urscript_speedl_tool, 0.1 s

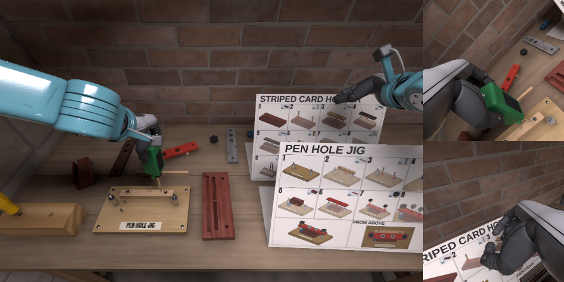R 332 268 435, -45 71 54, 77 0 64, 7, tips 17 31 107, 18 63 108, 6 43 74. L -147 349 317, 0 100 0, -5 0 -100, 35, tips 6 -20 123, 21 -68 125, 4 -71 125. Base. Head 0 45. Camera 1442, 0 70 71, 100 0 0

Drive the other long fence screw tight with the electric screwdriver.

speedl(in_tool([0.000, 0.000, 0.000, 0.00, 0.00, 0.00]), a=5) # right
rq_move(235) # right
set_thumb([0.000, 0.000, 0.000]) # right
set_index([0.000, 0.000, 0.000]) # right
set_middle([0.000, 0.000, 0.000]) # right
speedl(in_tool([0.000, -0.001, -0.050, 0.00, 0.00, 0.00]), a=5) # left
rq_move(201) # left
set_thumb([0.000, 0.000, 0.000]) # left
set_index([0.000, 0.000, 0.000]) # left
set_middle([0.000, 0.000, 0.000]) # left
set_base([0.000, 0.000, 0.00])
set_head([0.00, 0.00])
